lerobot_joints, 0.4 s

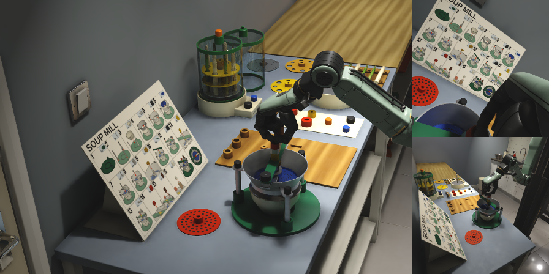R joints -20 4 124 -15 -92 20, 546 132 213, 3 0 -100, 100 -9 3, 0, tips 22 47 128, 25 63 130, 8 52 89, -14 48 79. Torso joints 807. Base. Camera -66 1457 1059, 46 -74 -49, -87 -50 -6
{"j1.pos": -20.1, "j2.pos": 3.8, "j3.pos": 124.3, "j4.pos": -15.2, "j5.pos": -91.7, "j6.pos": 19.7, "grip.pos": 0, "thumb_x.pos": 22.2, "thumb_y.pos": 47.3, "thumb_z.pos": 128.0, "index_x.pos": 25.3, "index_y.pos": 62.6, "index_z.pos": 129.6, "middle_x.pos": 8.3, "middle_y.pos": 52.2, "middle_z.pos": 88.9, "ring_x.pos": -13.7, "ring_y.pos": 48.2, "ring_z.pos": 79.1, "t1.pos": 806.6, "forward.pos": 0.0, "left.pos": 0.0, "turn_left.pos": 0.0}

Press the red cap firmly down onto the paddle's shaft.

{"j1.pos": -20.5, "j2.pos": 3.0, "j3.pos": 122.3, "j4.pos": -15.5, "j5.pos": -89.7, "j6.pos": 20.5, "grip.pos": 0, "thumb_x.pos": 23.2, "thumb_y.pos": 54.3, "thumb_z.pos": 124.9, "index_x.pos": 26.3, "index_y.pos": 56.2, "index_z.pos": 127.1, "middle_x.pos": 8.4, "middle_y.pos": 52.3, "middle_z.pos": 82.2, "ring_x.pos": -13.7, "ring_y.pos": 48.6, "ring_z.pos": 73.5, "t1.pos": 805.7, "forward.pos": -0.1, "left.pos": 0.0, "turn_left.pos": 0.0}
